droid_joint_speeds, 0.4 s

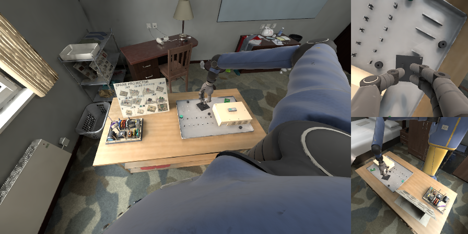R joints 87 68 -111 92 -64 1 110, 699 -595 892, 2 8 -100, 100 6 3, 12, tips 0 -24 177, 15 10 178, -15 12 177. Torso joints 843. Base. Head -26 53. Camera 123 -42 1651, 54 -26 -80, -43 -90 0

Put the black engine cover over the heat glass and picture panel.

[0.05, 0.00, -0.08, -0.03, 0.02, 0.02, 0.02, 0.92, 0.000, 0.000, 0.000, 0.000, 0.000, 0.000, 0.000, 0.000, 0.000, -0.003, 0.000, 0.000, 0.000, 0.00, 0.00]
